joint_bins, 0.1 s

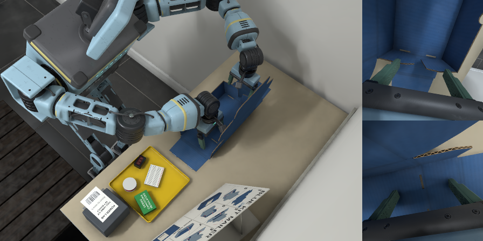R joints 112 -15 -102 54 -102 75 -104, 554 131 16, 23 -1 -97, -6 -100 0, 109. L joints 129 55 -109 91 97 -82 -59, 534 361 86, -4 1 -100, -100 6 5, 95. Torso joints 387. Base. Camera 851 -546 1330, -29 43 -86, 80 60 3

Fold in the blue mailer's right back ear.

127 128 129 128 126 129 128 255 129 127 126 127 128 132 128 174 128 128 128 128
